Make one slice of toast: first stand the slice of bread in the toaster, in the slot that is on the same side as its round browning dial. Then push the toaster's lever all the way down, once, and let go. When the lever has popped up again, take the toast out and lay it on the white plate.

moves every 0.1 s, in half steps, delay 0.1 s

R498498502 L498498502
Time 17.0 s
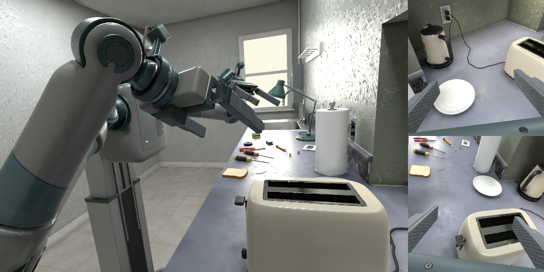C512 R512523363558553562577488438128e421554319 L564520471551545427423487438128e538540587

R498494502 L498494502
R498484502e502486500 L498484502e500488498
R498470502e502472500 L498470502e500474500
R496454503e502456500 L496454503e500458500
R496438503e506444499 L496440503e502446498
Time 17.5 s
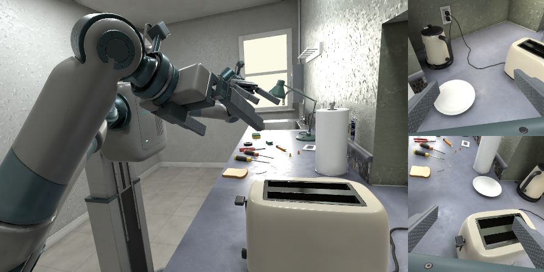C512 R512522363558553562577488438128e421552318 L564519471551545427423487438128e538538587

R496428503e508434497 L496430503e503436495
R498430502e506434497 L498430502e504436497
R498436502e504438499 L498436502e502440498
R498440502e502442500 L498440502e500444498
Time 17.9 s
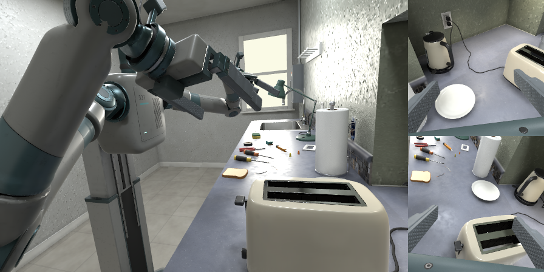C512 R512513363558553562577487438128e421543318 L564510471551545427423487438128e538529587

R498440502e502442502 L498440502e500444498
R498438502e502440500 L498438502e500442498
R496438503e502442502 L498438502e500442500
R496438503e502440502 L498438502e500442500
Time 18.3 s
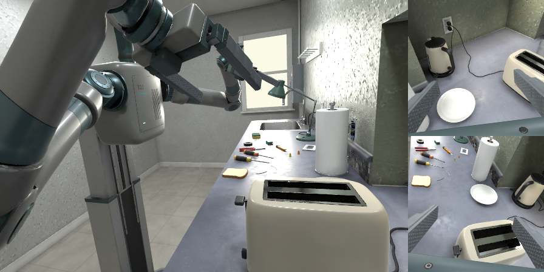C512 R512502363558553562577488438128e421533318 L564499471551545427423487438128e538520587

R496438503e502440502 L496438503e500440500
R498438502e504440499 L496438503e500440500
R498442502e504444499 L496442503e500446500
R498448502e502448502 L498448502e498452500
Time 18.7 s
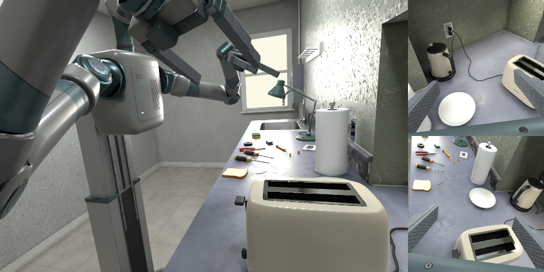C512 R512493363558553562577488438128e421524318 L564490471551545427423487438128e538510587

R498458502e499458504 L498458502e494460501
R498472502 L498472502e496474501
Le496488503
hold
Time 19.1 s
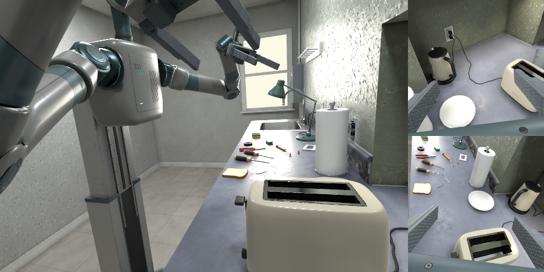C512 R512486363558553562577488438128e421517319 L564483471551545427423487438128e538503587

hold
hold
hold
hold
R507512527498498502500
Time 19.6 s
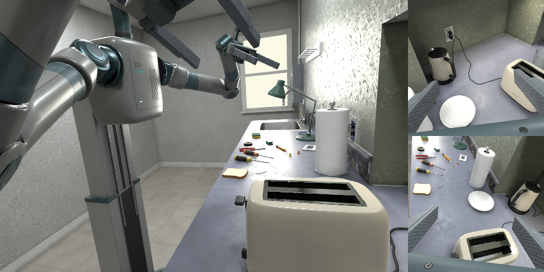C512 R513486363558553562577488438128e421516319 L564483471551545427423487438128e538503588

R519528553494498503500
R535546585493496505500
R546560604491494508500
R551566617492494510500e581526522
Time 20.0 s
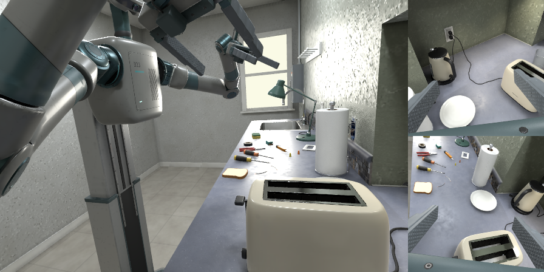C512 R516490371556556561579488439128e423517319 L564482471551545427423487438128e538502588

R554570623492492510500
R554570625490494510500
R554570625490492510500
R552570625490494510500
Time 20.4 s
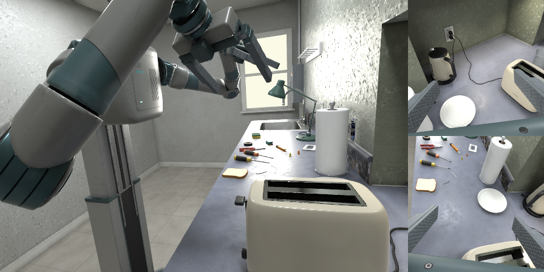C512 R525501389550562560581489443128e436521323 L564482471552545427423487438128e538502587

R550572625490492510500
R548572626491494508500
R544574626491494508500e602542576
R540574627491494508500e597544581
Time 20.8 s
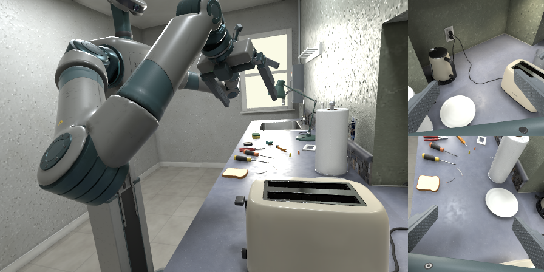C512 R533513408545568559584491447128e453526331 L564482471552545427423487438128e538502587

R536576628491494508500e590544586
R532578626491494508500e582542587
R526580627491494508500e575542591
R522580628491494508500
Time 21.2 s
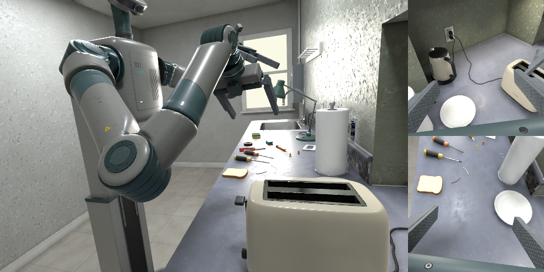C512 R539524426540572557586492449128e467532343 L564482471552545427423487438128e538502587

R518580627493494507500
R512582626493494507500
R508584627493496507500
R502584628493496507500
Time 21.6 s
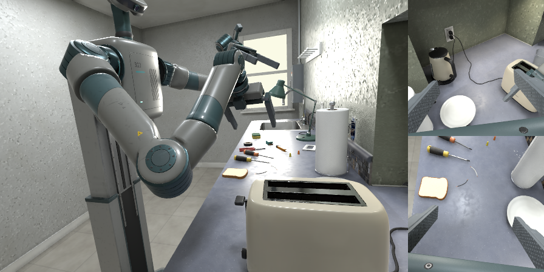C512 R543538448534576555588494453128e477539358 L564482472551545427423487438128e538502587

R498586626493496505500
R493586625493496505500
R489586624495496505500e515544601
R483586623495496505500e509544600
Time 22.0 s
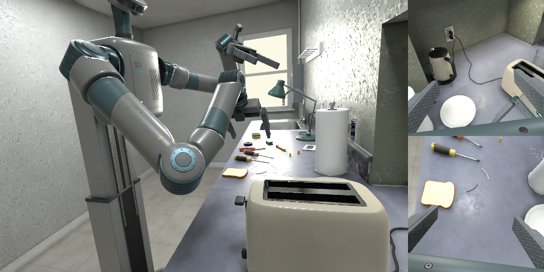C512 R544550466531579553589496455128e483545373 L564482472551545427423487438128e538502587

R481586623495496505500e503544601
R478586621
R477588622497496505500
R474590616497496505500
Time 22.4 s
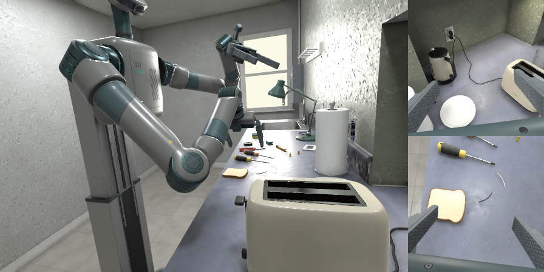C512 R542564485527582551590497457128e484552388 L564482472551545427423487438128e538502587

R470592609495496505500
R463596592494496503500
R456600575494496503500
R454592549496496503500
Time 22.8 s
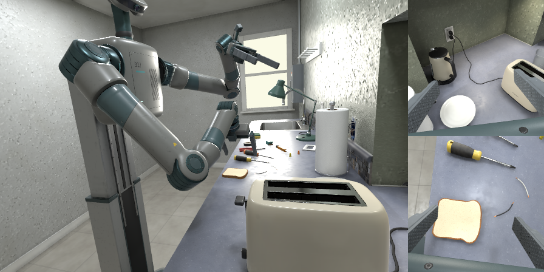C512 R537581504523584549591499459128e483557402 L564482472551545427423487438128e538502587

R456580526497498505500
R467552510
hold
hold
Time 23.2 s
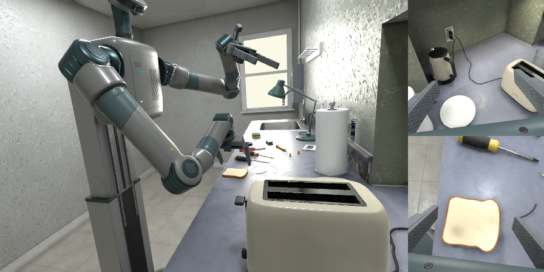C512 R531593509521585548592500460128e478562406 L564482472551545427423487438128e538502587

hold
hold
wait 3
R496498499
R495496497
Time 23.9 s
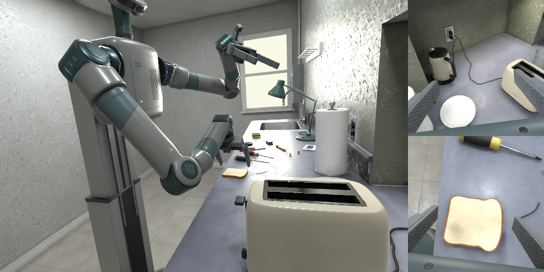C512 R530594509521585548592500460128e477562406 L564482472551545427423487438128e538502587

hold
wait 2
R500522502
R503544504
R503560504
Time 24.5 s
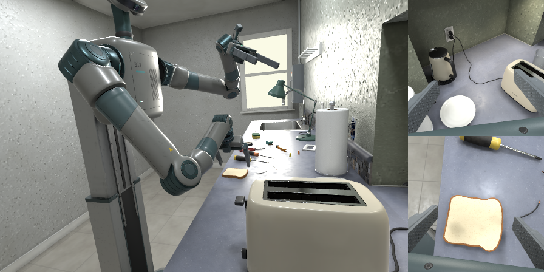C512 R530594509521585548592500460128e477562406 L564482472551545427423487438128e538502587

R500558502500500498500e477516506
R500542500
hold
hold
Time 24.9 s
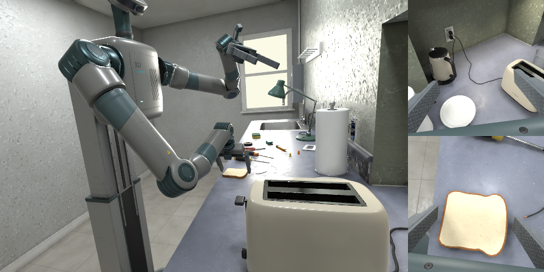C512 R531602510521585548592500460128e473565407 L564482472551545427423487438128e538502587

hold
hold
R498498498
R498498498500500500476
hold
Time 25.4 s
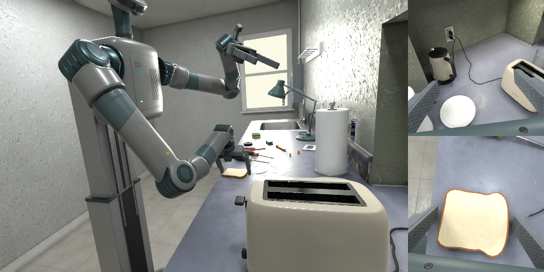C512 R531604510521585548592499460128e473565407 L564482472551545427423487438128e538502587

R495498497
hold
R492498491
R477498475500494500500
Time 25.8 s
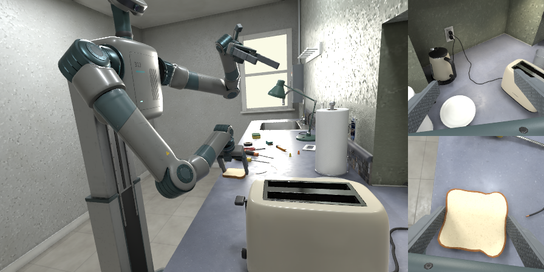C512 R531604510521585547592500460104e473565407 L564482472551545427423487438128e538502587

R462498454502488500500
R443498431502480500500
R431498417502476500500
R423498408500474502500
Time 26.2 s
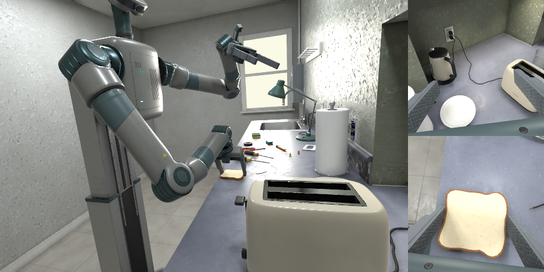C512 R527604504519585549594499465104e470565400 L564482472551545427423487438128e538502587

R421500406500474502500
R420500404500472502500
R421500406500472502500
R428498415500476500500
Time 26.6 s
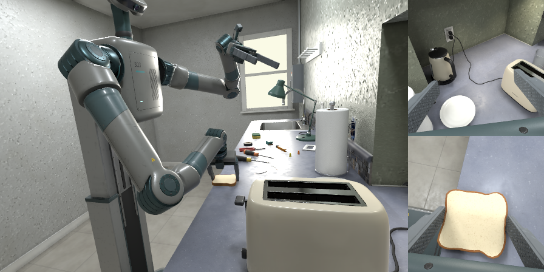C512 R515605490512585551598500478104e465564383 L564482471551545427423487438128e538502587

R439498429500480500500
R457498453500486500500
R475500474500492502524
hold
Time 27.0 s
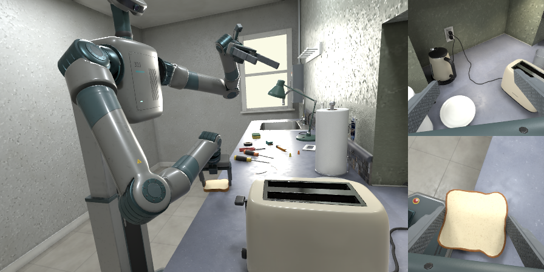C512 R505605478506585552599499490104e459561370 L564482471551545427423487438128e538502588

hold
hold
R500498498500500498500
R497496496500500490500
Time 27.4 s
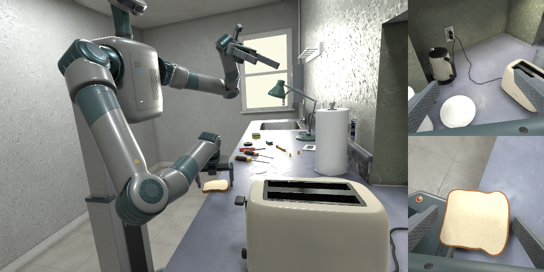C512 R504605477504585552600500491128e458560369 L564482472551545427423487438128e538502588

R495494495503500481500
R492492491505498469500
R490490492505498461500
R490492492504498455500
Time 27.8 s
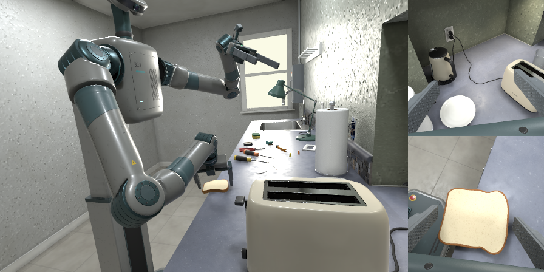C512 R504604476511584553599492491128e455561367 L564482472551545427423487438128e538502588

R491494495506496452500
R491498497504494451500
R490498500504494453500
R490498500503494457500e412520495
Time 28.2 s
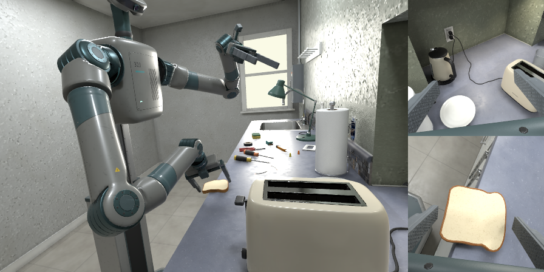C512 R503604476528579555596472492128e443563364 L564482472551545427423487438128e538502588

R490496504504494463500e397532516
R492498503504496467500e364548548
R492498503504496467500e329556580
R490500500504496463500e310550598
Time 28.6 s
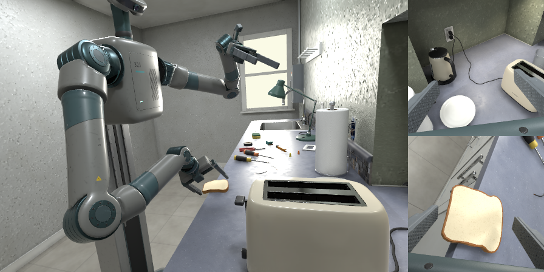C512 R502603476544568558586449495128e428568365 L564482471551545427423487438128e538502588

R489502496503496457500e317534593
R487502494502498453500e342514574
R489502496502498451500e374500548
R489498498502496451500e403490527
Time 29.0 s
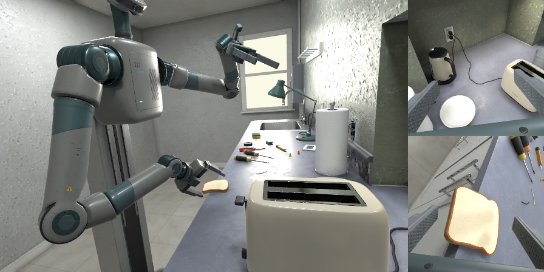C512 R501603476554558561576435496128e401574378 L564482472551545427423487438128e538503588

R487498498504496451500e425486513
R486496498504496451500e443484502
R486496498505496457460e460486493
R487496498502496463460e478490490
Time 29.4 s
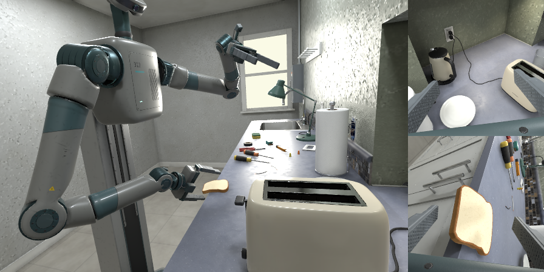C512 R499603476567540563553415497128e387572381 L564482471551545427423487438128e538503587

R489496498501498473460
R494498499501498484475
hold
hold
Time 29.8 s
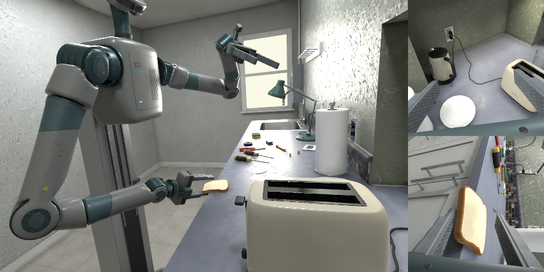C512 R498603476571527565538408497064e384571380 L564482471551545427423487438128e538503587

hold
hold
R498498498500500500460
R498498498500500500460
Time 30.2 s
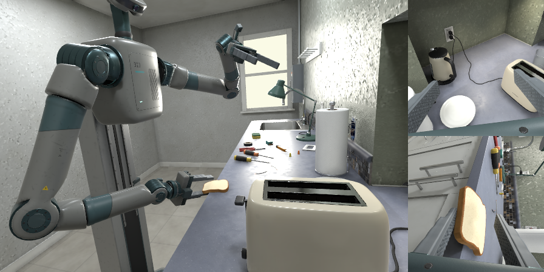C512 R498603476571526565537407496064e384571379 L564482471551545427423487438128e538503587

R498498498500500500476
hold
hold
hold
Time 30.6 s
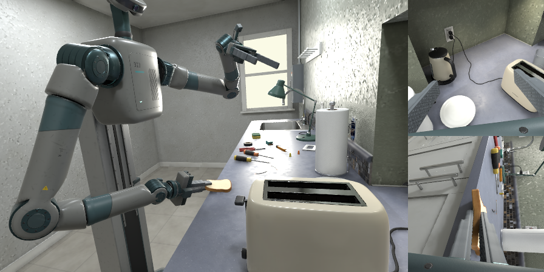C512 R498603476571526565537407496011e384571379 L564482471551545427423487438128e538503587

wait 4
R498500500
hold
hold
hold
R504482501500500510500e495504515
R510464500501502520500e491508532
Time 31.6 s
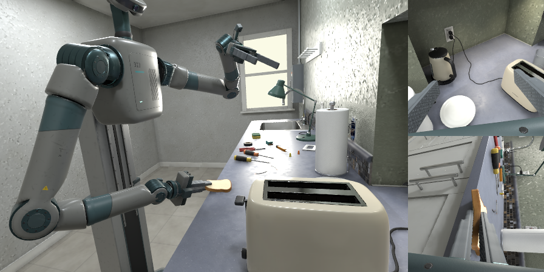C512 R498603476571526565537407496011e384571379 L564482471551545427423487438128e538503587

R514446500502502532500e493516552
R516440497503502538500e501522565
R519442495504502544500e521528565
R525450492506502548500e549530559
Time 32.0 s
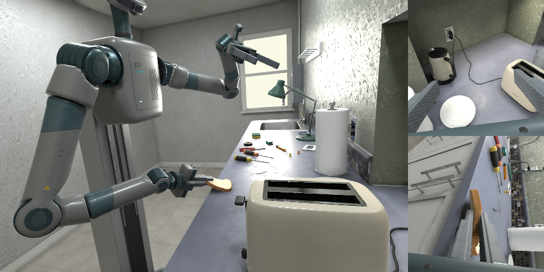C512 R500597476568535565550413495011e383573386 L564482471551545427423487438128e538503587

R527458489507504550500e573532548
R529462489507504552500e592530539
R527464489505506552500e607528532
R528462487505506552500e620522522
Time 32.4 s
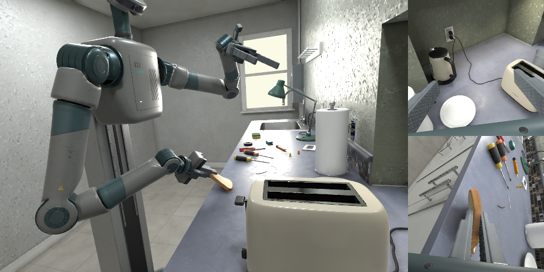C512 R505590475557550565570430492011e392578394 L564482472551545427423487438128e538503587

R528458485505506552500e635514503
R528452477507506552500
R532440460507508550500
R532424442508510547500
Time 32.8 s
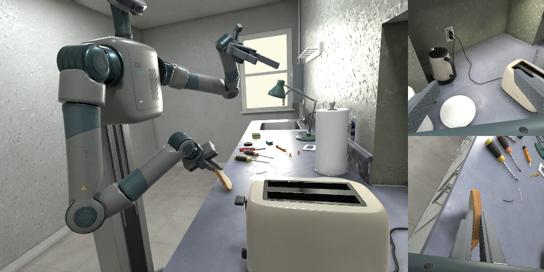C512 R509585473546560565585449487010e411580396 L564482472551545427423487438128e538502587

R533410421507512541500
R532404405506514533500
R530400393504514524500e602460423
R527400388505516517500e586448402
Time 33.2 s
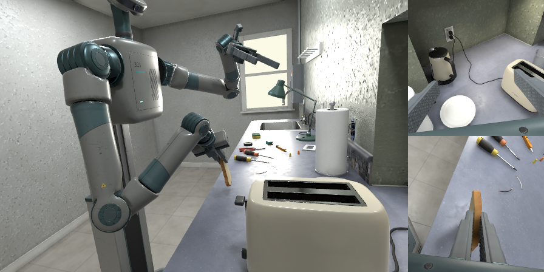C512 R515572462532568566595475480010e431578391 L564482472551545427423487438128e538502587

R526402384504518513500e571438384
R526404382504520511500e558424368
R528404381504522511500e546418366
R532406379506526511500e536422382
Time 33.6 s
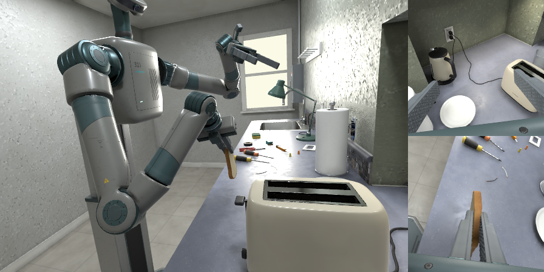C512 R520557445532569564594484470010e443569375 L564482472551545427423487438128e538502588

R533410376506530509500e526432406
R535416374506536509500e512430407
R537422372506540509500e500424405
R539428371505546507500
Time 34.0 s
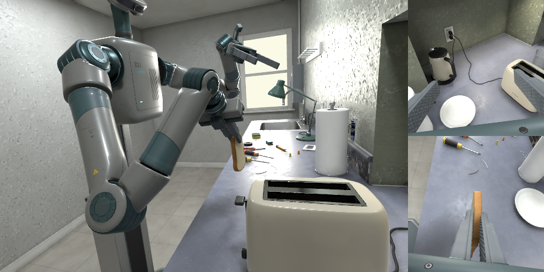C512 R525543425538570561589490456010e448558357 L564482471551545427423487438128e538502588

R539436375505548505500
R538446382505552505500
R536458390503552504500
R533468399503552504500
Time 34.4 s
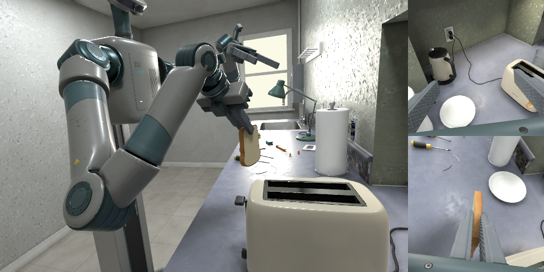C512 R531533406549570552576495435010e447548346 L564482471551545427423487438128e538502588

R533478407502552502500
R531484411502552502500
R528490416500554500500e500500498
R527494420500554500500
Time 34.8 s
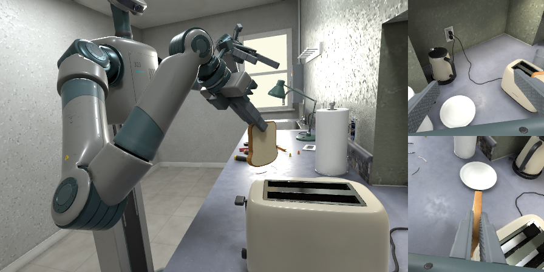C512 R537529390560570538555498416010e445545342 L564482471551545427423487438128e538502588

R525496425500554500500
R525496425500554500500
R525496423500552500500e508494499
R523498423502552500500e501480484
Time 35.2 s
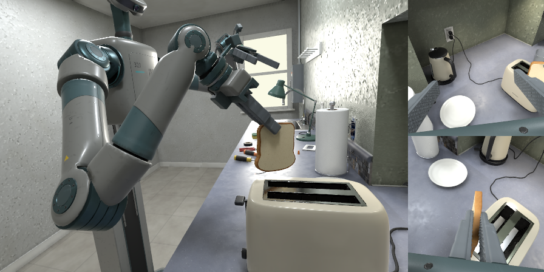C512 R541528380568570522532498405010e445545342 L564482471551545427423487438128e538502588

R523498423502552500500e503478483
R521498423500554500500e506470477
R521498423500554500500e507460470
R520498426500552500500e506450462
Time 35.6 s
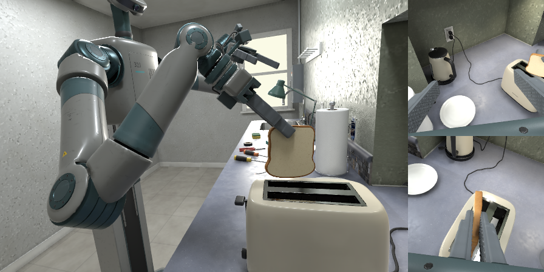C512 R546528366571571500501500400010e446542340 L564482471551545427423487438128e538502588

R515496434500544500500e507456468
R511496447500536500500e508464476
R506496466e505476485
R501498484500512498500e503486491
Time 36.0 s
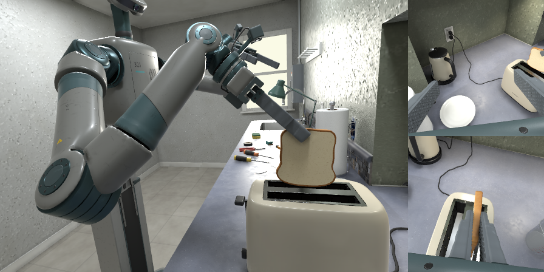C512 R549528355568571483476500403010e447535335 L564482471551545427423487438128e538502588

R499498494
hold
hold
hold
